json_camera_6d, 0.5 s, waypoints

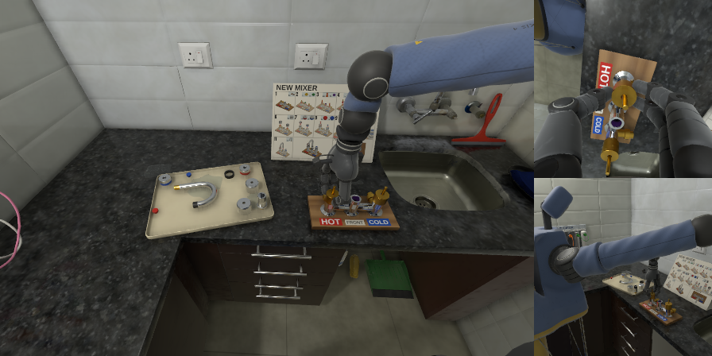R 201 51 698, 0 72 70, -13 -69 71, 29, tips 0 -27 176, 15 24 178, -15 25 178. Base. Head -6 44. Camera 620, 0 -72 -70
{"arm": {"position": [0.201, 0.051, 0.698], "rotation": [-0.991, 0.090, -0.098, -0.133, -0.693, 0.709], "gripper": 0.029, "thumb": [0.000, -0.027, 0.176], "index": [0.015, 0.024, 0.178], "middle": [-0.015, 0.025, 0.178]}, "base": [0.000, 0.000, 0.000], "head": [-0.102, 0.766]}

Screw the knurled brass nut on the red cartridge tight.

{"arm": {"position": [0.202, 0.051, 0.699], "rotation": [-0.990, 0.100, -0.099, -0.140, -0.690, 0.710], "gripper": 0.016, "thumb": [0.000, -0.028, 0.176], "index": [0.015, 0.023, 0.178], "middle": [-0.015, 0.024, 0.178]}, "base": [0.000, 0.000, 0.000], "head": [-0.100, 0.766]}
